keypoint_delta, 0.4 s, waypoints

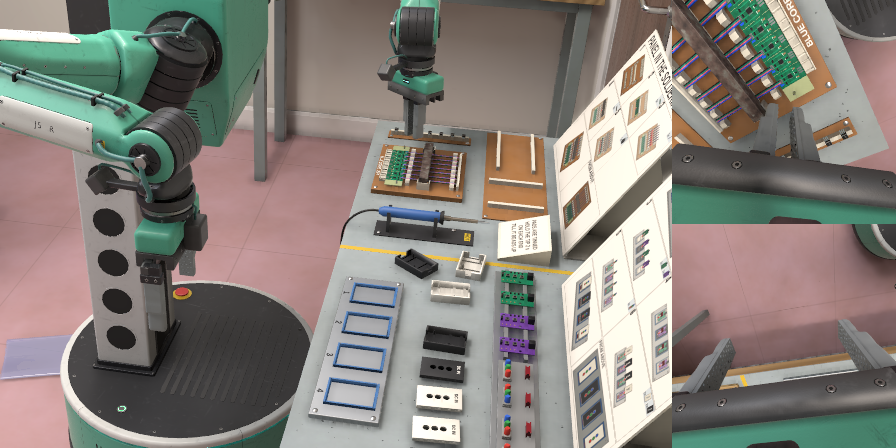R -183 693 961, 0 100 0, 16 0 99, 110. L 179 786 1656, 4 100 -5, -61 6 79, 14. Base. Camera 1621, 2 52 85, 100 -3 0

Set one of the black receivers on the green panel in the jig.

R500500500500501499500501499 L486500578511501494470499481 B500500500
